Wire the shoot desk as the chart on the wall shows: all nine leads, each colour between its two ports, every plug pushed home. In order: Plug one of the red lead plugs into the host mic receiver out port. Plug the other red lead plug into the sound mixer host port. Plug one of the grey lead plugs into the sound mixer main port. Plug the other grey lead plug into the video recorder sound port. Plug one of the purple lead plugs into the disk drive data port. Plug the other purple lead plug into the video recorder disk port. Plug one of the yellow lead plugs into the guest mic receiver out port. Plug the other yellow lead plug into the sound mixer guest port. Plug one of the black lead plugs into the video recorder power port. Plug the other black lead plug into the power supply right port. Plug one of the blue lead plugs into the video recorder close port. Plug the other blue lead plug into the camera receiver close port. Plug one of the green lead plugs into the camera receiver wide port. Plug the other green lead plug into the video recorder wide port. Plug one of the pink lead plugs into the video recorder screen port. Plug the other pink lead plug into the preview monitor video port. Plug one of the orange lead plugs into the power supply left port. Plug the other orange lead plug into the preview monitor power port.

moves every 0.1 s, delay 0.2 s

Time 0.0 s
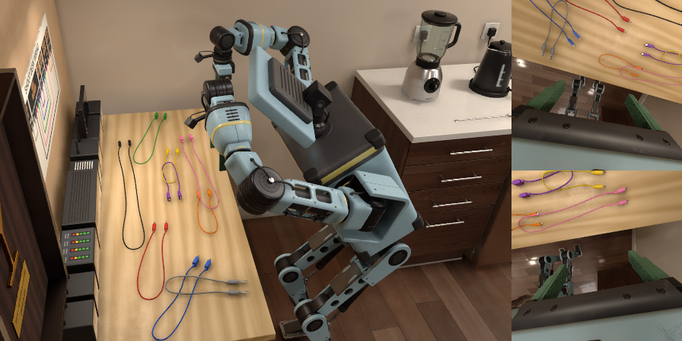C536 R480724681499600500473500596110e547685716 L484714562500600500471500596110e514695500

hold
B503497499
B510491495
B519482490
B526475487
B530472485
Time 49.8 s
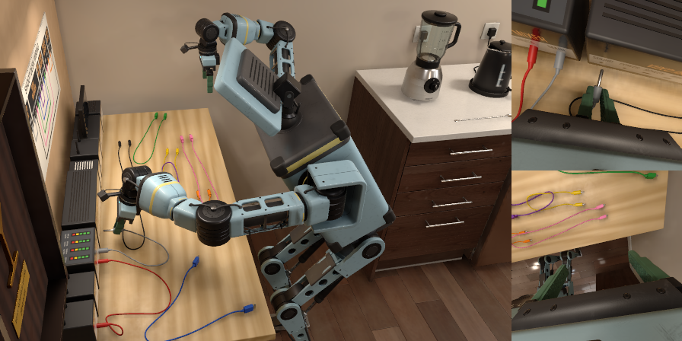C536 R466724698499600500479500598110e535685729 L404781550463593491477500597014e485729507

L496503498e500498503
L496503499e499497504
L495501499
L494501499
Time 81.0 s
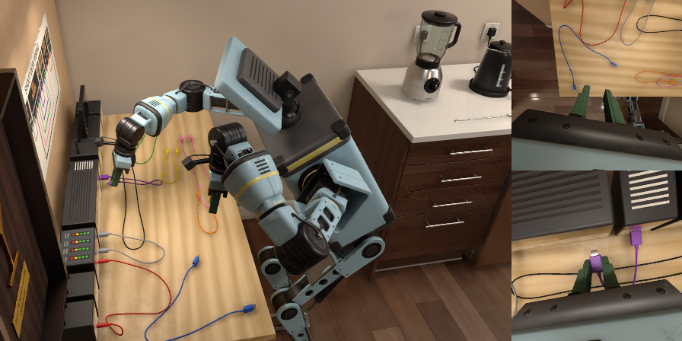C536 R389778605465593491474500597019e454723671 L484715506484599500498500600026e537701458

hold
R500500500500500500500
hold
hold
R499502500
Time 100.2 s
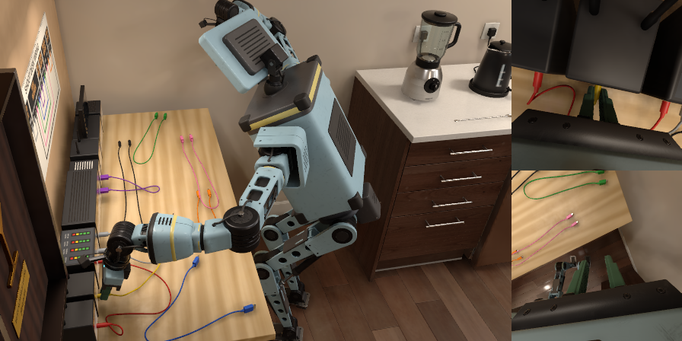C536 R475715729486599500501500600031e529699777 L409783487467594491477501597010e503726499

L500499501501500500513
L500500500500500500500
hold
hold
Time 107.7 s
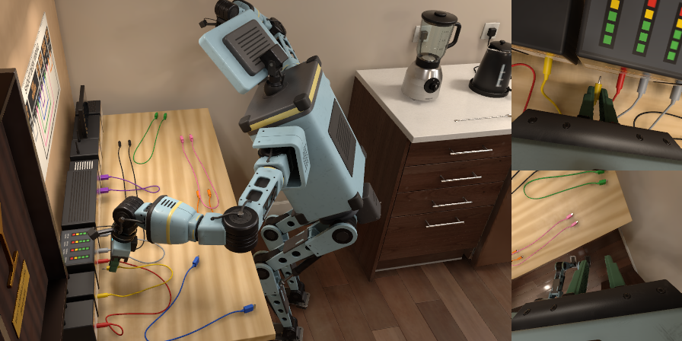C536 R475715729486599500501500600031e529699776 L410780510469595493478500598011e502727500

L497504497
L496503498
L495502499
L495501499
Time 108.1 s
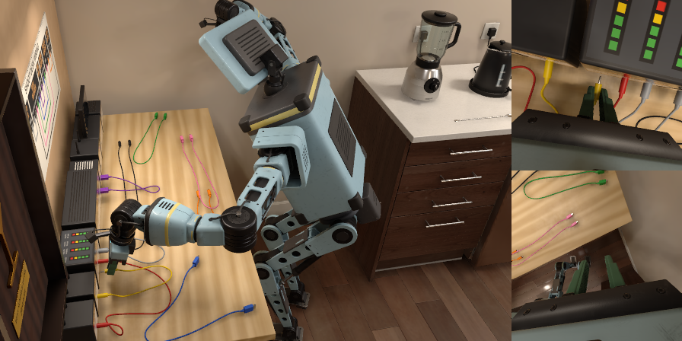C536 R475715729486599500501500600031e529699776 L408782509469595493477500597011e501727500

L495501499
L495500499
L494500499500500501500
L493500499
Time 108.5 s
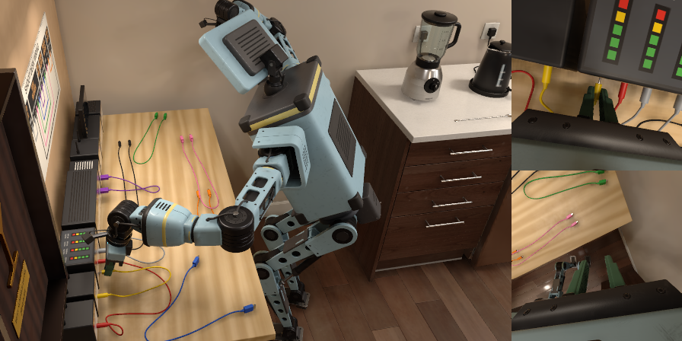C536 R475715729486599500501500600031e529699776 L406782508469595493478500597011e499728501

L493500499
L493500499
L492500498
L490500498
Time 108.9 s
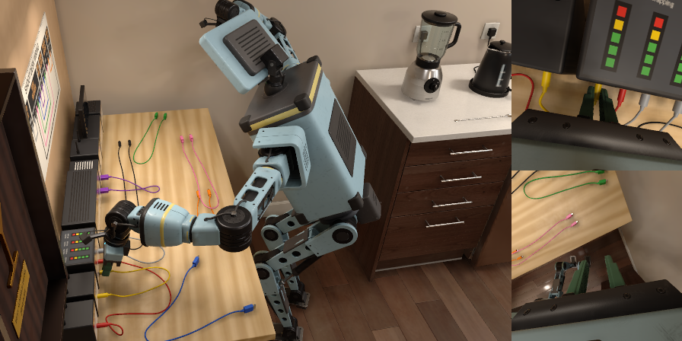C536 R475715729486599500501500600031e529699776 L405782508470595493477500597011e497728501

L490500498
L490500498
L488500497
hold
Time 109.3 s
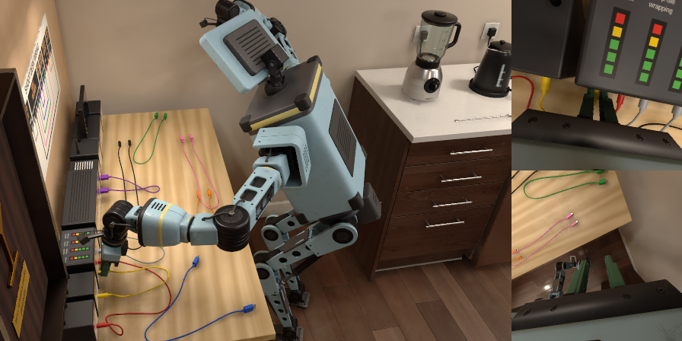C536 R475715729486599500501500600031e529699776 L404782508471595493478500597011e496729502

L498502499500500500500
L498501499500500502500
hold
hold
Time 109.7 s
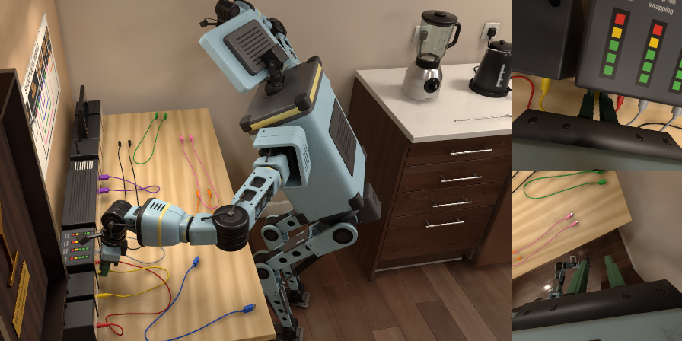C536 R475715729486599500501500600031e529699776 L404782508471596493478500598011e495729502

hold
hold
L499500500499499502500
L501500500
hold
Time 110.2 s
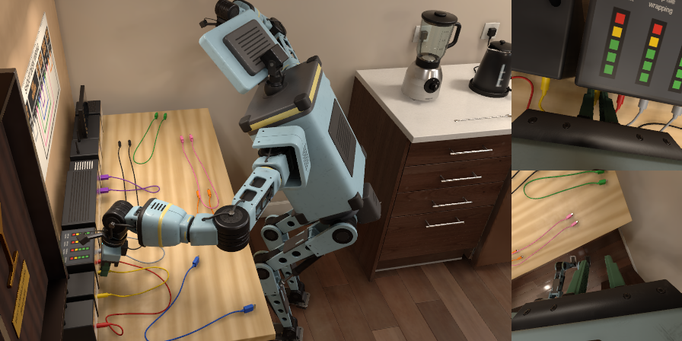C536 R475715729486599500501500600031e529699776 L404783508470595493478500598011e497728502

hold
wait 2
L501500500500500500515
L501500500500500500512
hold
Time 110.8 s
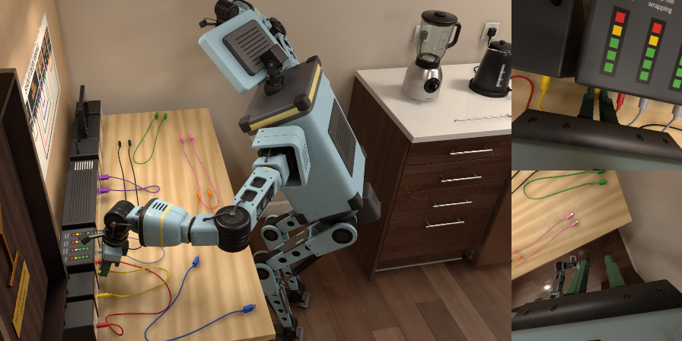C536 R475715729486599500501500600031e529699776 L404783508469595492477500597011e497728501

hold
hold
hold
L501492502
L503479505500501500500
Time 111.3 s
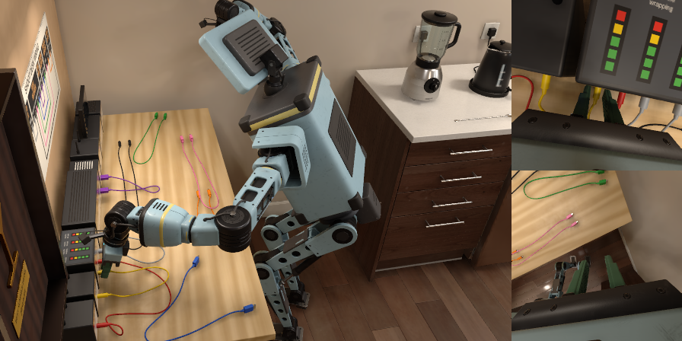C536 R475715729486599500501500600031e529699776 L404783508469595492477501597023e497728501

L506466512500503499500
L511455522500505498500
L518454534500508498500
L523459543500510497500
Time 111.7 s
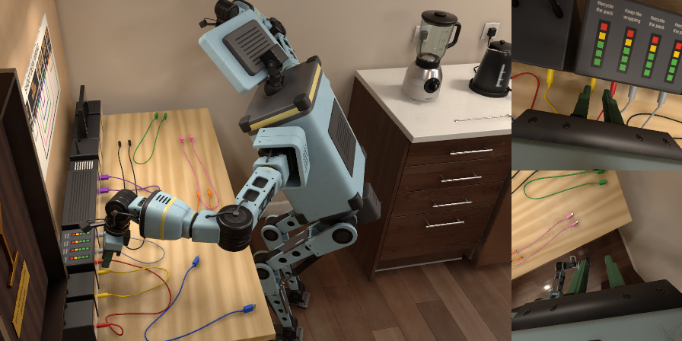C536 R475715729486599500501500600031e529699776 L406772512469595493480501598023e498727501

L527463549501511496500
L528464552501512496500
L528465553500513497500
L528465553500513496500
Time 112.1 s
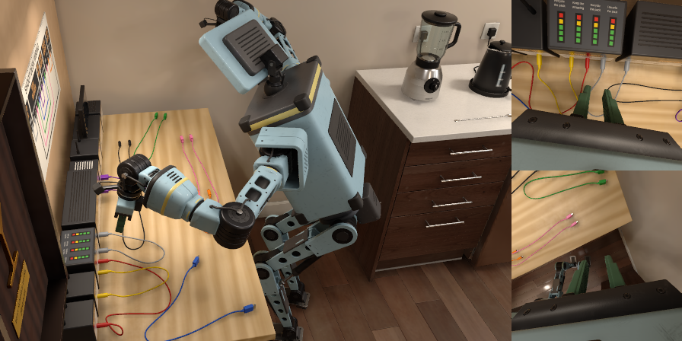C536 R475715729486599500501500600031e529699776 L416754531472596498495500600023e498725501

Re500500500 L529465553500512496500e475491513
L529464553500512496500e472489517
L529464553499513496500e468486522
L529465554499513496500e469479524
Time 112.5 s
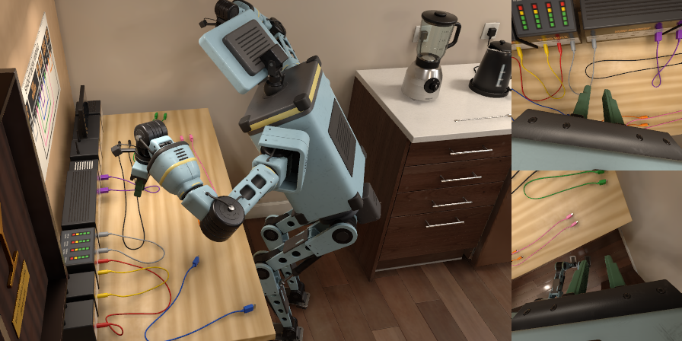C536 R475715729486599500501500600031e529699776 L428737556477597503515501599023e487722507

L528465553499513496500e474468525
L528466551499512496500e479462526
L525470544499510497500e482467526
L518477533500508498500e488473522
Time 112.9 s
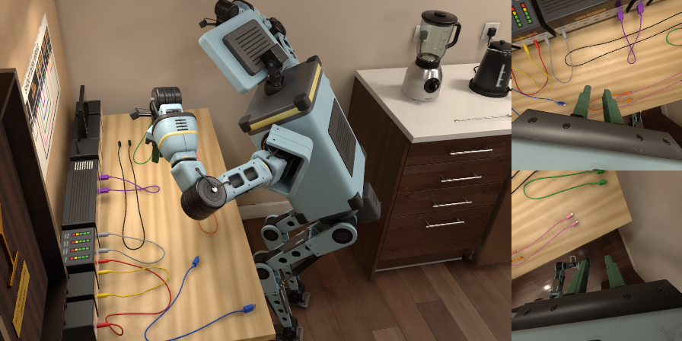C536 R475715729486599500501500600031e529699776 L438724576482598505532501595023e477713514

L511487520500505498500e496482511
Le499492505
hold
hold
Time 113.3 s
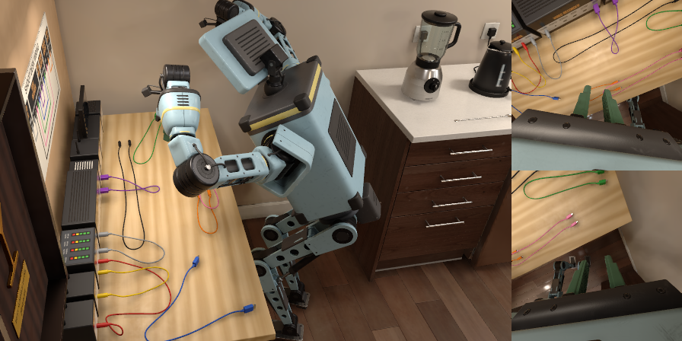C536 R475715729486599500501500600031e529699776 L445715589485599505541501591023e472701523

hold
B500501504
B502505515
B505511531
B508517546
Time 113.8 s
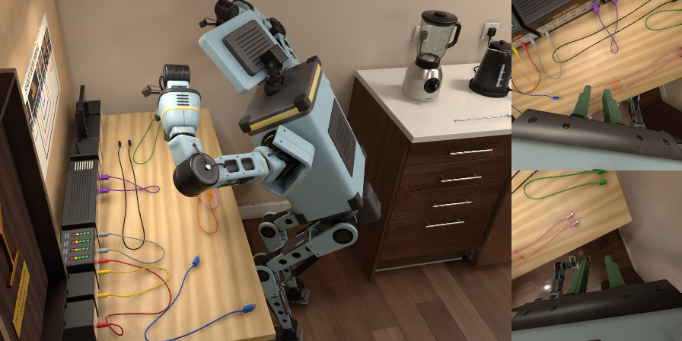C536 R474715728486599500500500600031e526699775 L445715588485599505540501592023e473701521

L498501498 B510522558
B510525566
B511526570
B511526569
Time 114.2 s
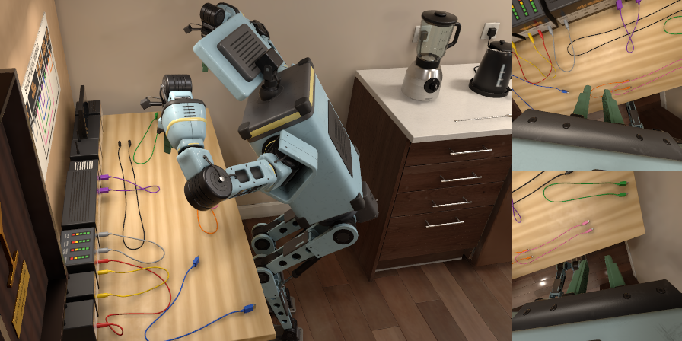C536 R456715707486599498485500599031e498699760 L448715564485599503526501597023e488701500

B510524566
B508521558
B507517546
B505512532
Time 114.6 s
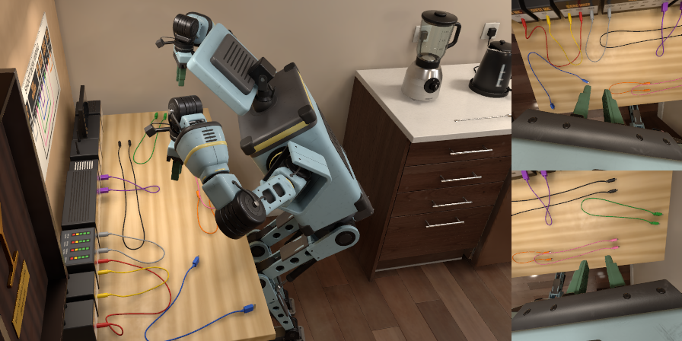C536 R439715678487599495468500595031e475699741 L457715536484599501508501600023e505701483

B503505516
hold
hold
hold
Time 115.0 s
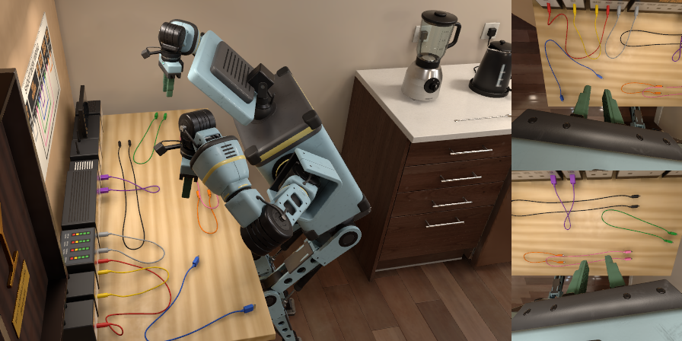C536 R433715660487599494458500591031e461699727 L465715520484599499498500600023e518701473

hold
hold
hold
hold
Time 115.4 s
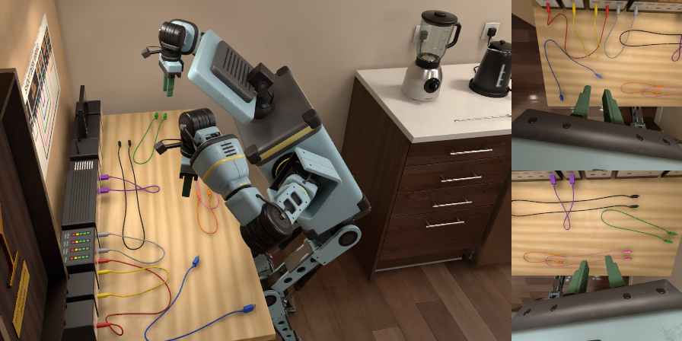C536 R433715661487599494458500591031e461699727 L465715521484599499498501600023e517701474

R492508504500507501495
R483517508499514503500
R474527513499523504500
R467533518499529505500
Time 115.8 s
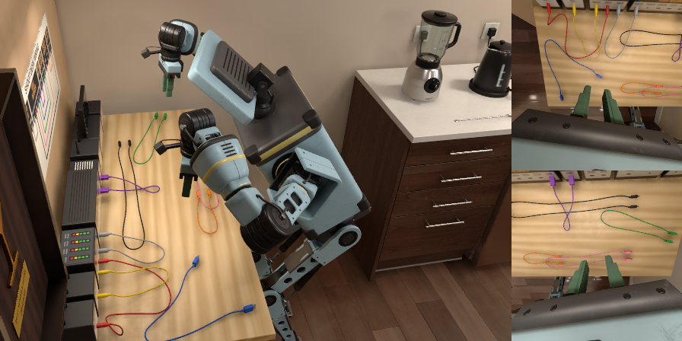C536 R431716661486599495462500592030e461700728 L465715521484599499498501600023e517701474

R462537520499533506500
R461539520500534507500
R461540521502535507500e497511501
R461539522502535507500e494508497
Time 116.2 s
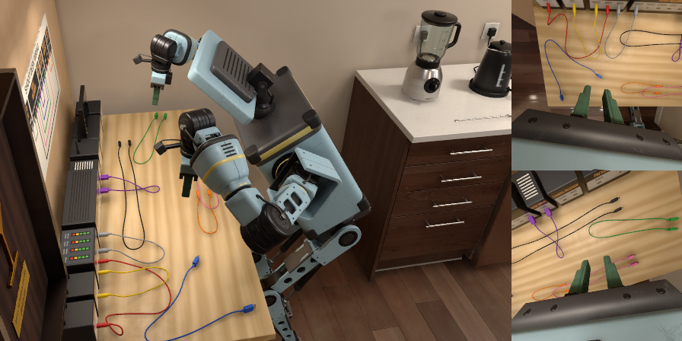C536 R418730668479598500501500600026e462706731 L465715521484599499498501600023e517701474

R462538522503534506500
R462539522504534506500
R463539521504534506500
R464539521505534505500
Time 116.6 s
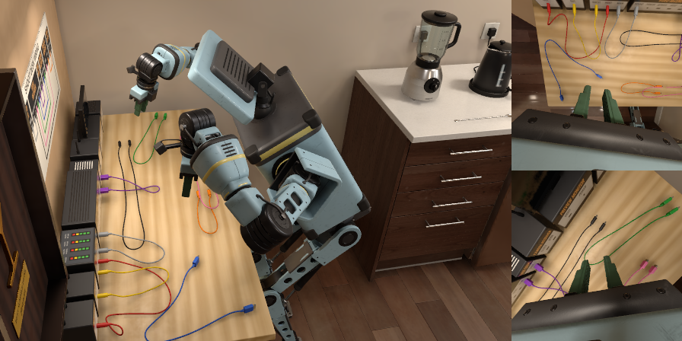C536 R401747677474595516551500586026e459711729 L465715521484599499498501600023e517701474

R466538520505532504500
R469537518505528503500e480510477
R476534514503520502500e485509481
R482530510502513502500
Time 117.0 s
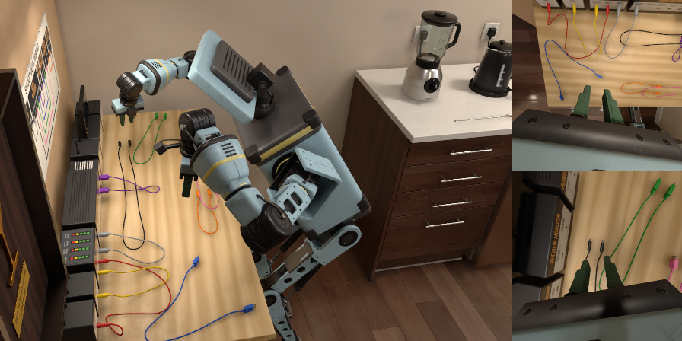C536 R385764686480592534586500551026e451717721 L465715521484599499498501600023e517701474

R487527508502508501500
R490522505501505501500
R494512502
hold
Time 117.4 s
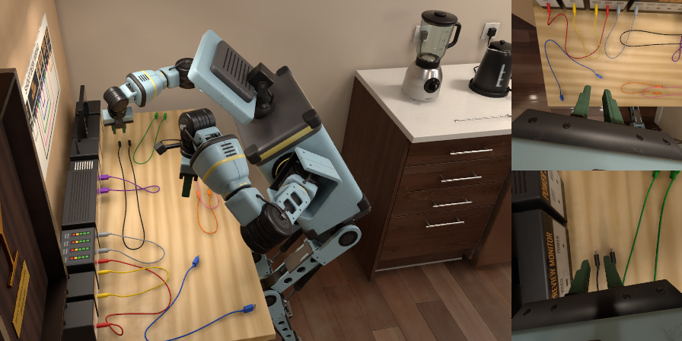C536 R376779691487590542596500530026e445722713 L465715521484599499498501600023e517701474

R500500500500500500500
hold
R500502499
R501509497500502500500
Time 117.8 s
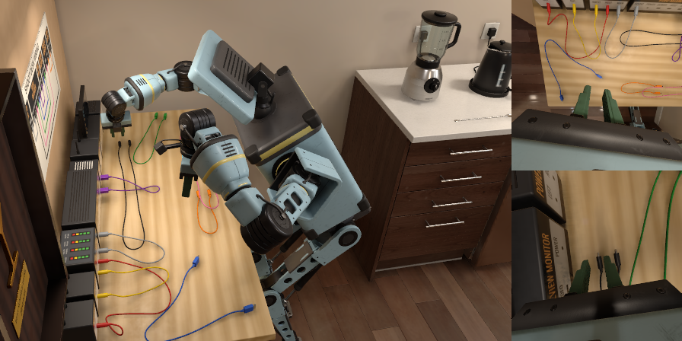C536 R375781691487590542596500528026e444723713 L465715521484599499498501600023e517701474

R502517494500504500500
R502519495
R500516497500501500500
R500514499
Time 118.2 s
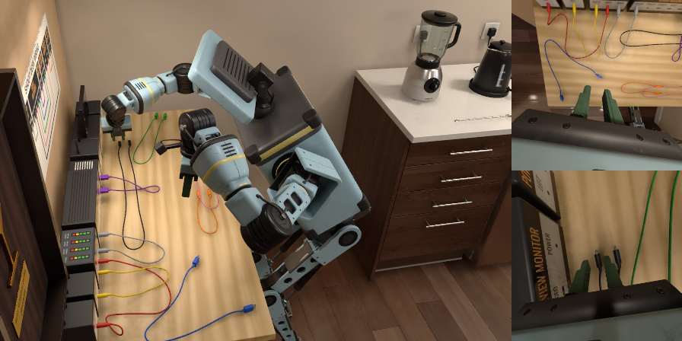C536 R376786689489590542597500525026e443726711 L465715521484599499498501600023e517701474

R500512499
R501508500
hold
hold
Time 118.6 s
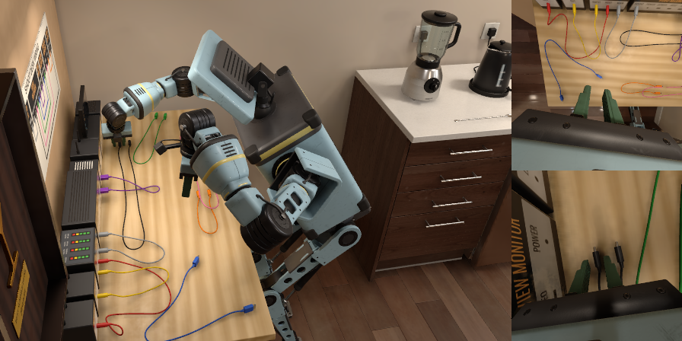C536 R376791689489590543597500524026e443728710 L465715521484599499498501600023e517701474

R500500500500500500474
hold
hold
hold
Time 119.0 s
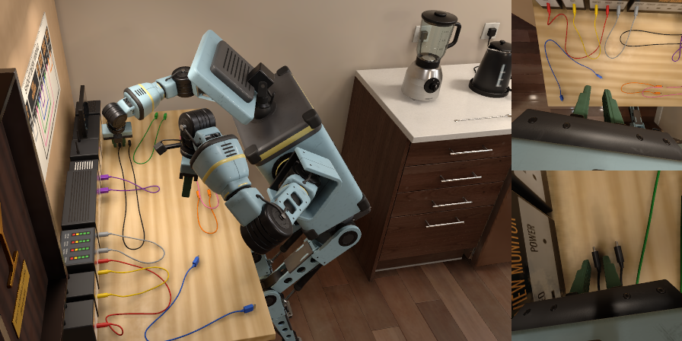C536 R376791689489590542597500524016e443728710 L465715521484599499498501600023e517701474

hold
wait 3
R500487498500499500500e501491501
R500473495500498500500e501484501
R501462490500496500500
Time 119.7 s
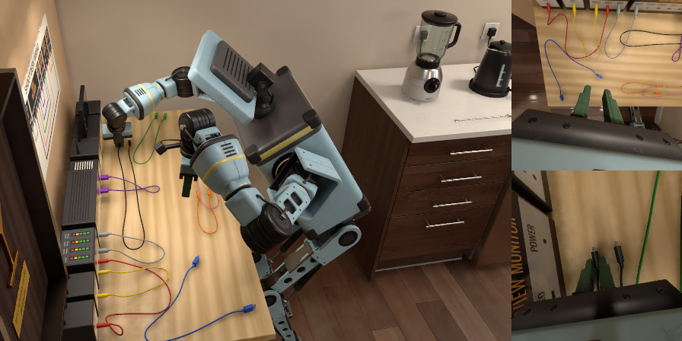C536 R376790689489590542597500525011e443727710 L465715521484599499498501600023e517701474

R503460484500494500500
R504466473500490500500
R505478462500486500500
R507490450500482499500e492491484
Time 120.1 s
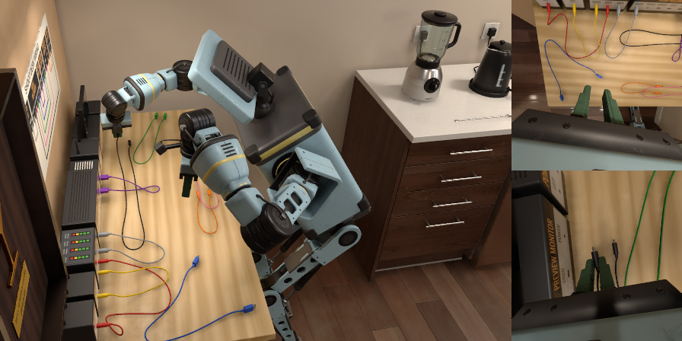C536 R377774682484590541594501534011e443720710 L465715522484599499498501600023e517701474

R508496442500479499500
R509498437500478500500
R510499435499477500500e489498474
R510499433499477500500e489497470
